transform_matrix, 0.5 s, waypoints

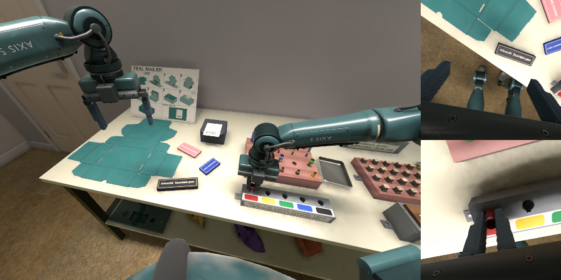R 386 -212 60, 1 -1 -100, -39 -92 0, 14. L 504 140 282, 0 0 -100, 0 -100 0, 110. Base. Camera 111 -15 513, 76 -14 -64, -19 -98 0
right matrix: 0.919 -0.394 0.009 0.386 -0.394 -0.919 -0.008 -0.212 0.011 0.004 -1.000 0.060; gripper: 0.014
left matrix: 1.000 0.001 0.003 0.504 0.001 -1.000 -0.001 0.140 0.003 0.001 -1.000 0.282; gripper: 0.110
base: 0.000 0.000 0.000

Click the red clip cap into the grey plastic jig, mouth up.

right matrix: 0.919 -0.394 0.005 0.386 -0.394 -0.919 -0.007 -0.212 0.007 0.004 -1.000 0.059; gripper: 0.000
left matrix: 1.000 0.000 0.001 0.506 0.000 -1.000 0.000 0.139 0.001 0.000 -1.000 0.281
